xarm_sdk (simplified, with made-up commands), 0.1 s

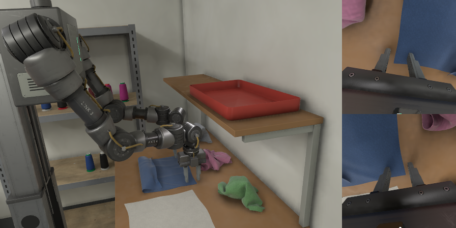R 519 -82 17, 0 0 -100, 100 -2 0, 41. L 529 146 17, 0 0 -100, -100 2 0, 40. Base. Camera 258 -959 592, 20 93 -30, 97 -23 -7
right.set_servo_cartesian([519.5, -81.9, 16.8, -179.9, 0.0, 89.0])
right.set_gripper_position(313)
left.set_servo_cartesian([529.1, 146.0, 17.1, -179.9, -0.1, -91.0])
left.set_gripper_position(312)
base.move(0.0, 0.0, 0.0)

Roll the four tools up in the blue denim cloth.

right.set_servo_cartesian([519.6, -81.9, 13.3, -180.0, 0.0, 89.0])
left.set_servo_cartesian([529.2, 146.0, 12.8, -179.9, 0.0, -91.0])
